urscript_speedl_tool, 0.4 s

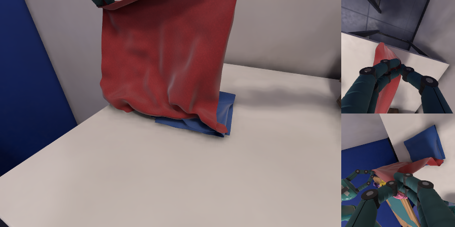R 102 -35 260, -63 71 31, 45 66 -60, 0, tips 0 3 142, 12 0 146, -12 3 148. L -122 -2 369, 9 99 6, 19 -8 98, 0, tips 0 6 146, 12 -5 147, -12 -4 148. Base. Head 26 35. Camera 193, 0 58 81, 100 0 0

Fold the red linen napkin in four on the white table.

speedl(in_tool([0.006, 0.000, 0.003, 0.00, 0.00, 0.00]), a=5) # right
rq_move(255) # right
set_thumb([0.000, 0.000, 0.000]) # right
set_index([0.000, 0.000, 0.000]) # right
set_middle([0.000, 0.000, 0.000]) # right
speedl(in_tool([-0.003, 0.004, 0.002, 0.00, 0.00, 0.00]), a=5) # left
rq_move(255) # left
set_thumb([0.000, 0.000, 0.000]) # left
set_index([0.000, 0.000, 0.000]) # left
set_middle([0.000, 0.000, 0.000]) # left
set_base([0.000, 0.000, 0.000])
set_head([0.00, 0.00])
